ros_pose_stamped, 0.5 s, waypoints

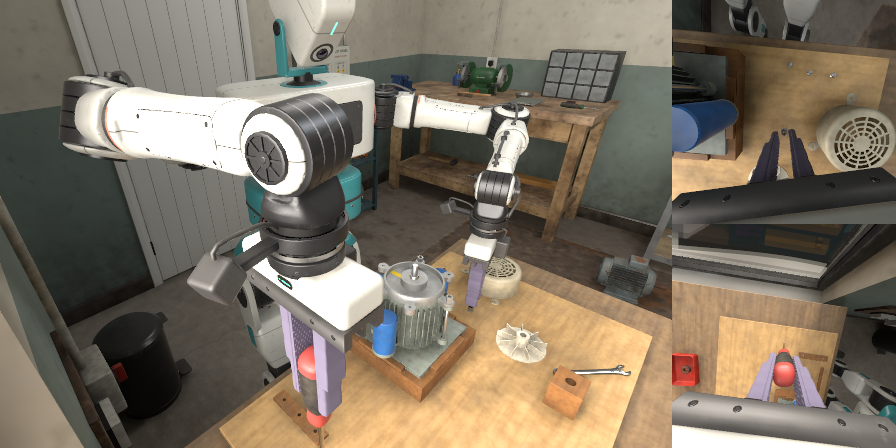R 580 -302 260, 0 0 -100, -98 -17 0, 28. L 448 175 51, 0 0 -100, -40 92 0, 18. Base. Camera 806 -425 597, -72 49 -49, 57 82 -2
right_pose: {position: {x: 0.5804, y: -0.3018, z: 0.2598}, orientation: {x: -0.766, y: 0.643, z: 0.000, w: 0.001}}
right_gripper: {position: 0.0285}
left_pose: {position: {x: 0.4485, y: 0.1749, z: 0.0510}, orientation: {x: -0.203, y: 0.979, z: -0.002, w: 0.002}}
left_gripper: {position: 0.0180}
base: {forward: 0.0000, left: 0.0000, turn_left: 0.000}

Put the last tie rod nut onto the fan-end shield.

right_pose: {position: {x: 0.5805, y: -0.3019, z: 0.2603}, orientation: {x: -0.766, y: 0.643, z: 0.000, w: 0.001}}
right_gripper: {position: 0.0003}
left_pose: {position: {x: 0.4486, y: 0.1748, z: 0.0318}, orientation: {x: -0.202, y: 0.979, z: -0.002, w: 0.002}}
base: {forward: 0.0000, left: -0.0001, turn_left: 0.000}
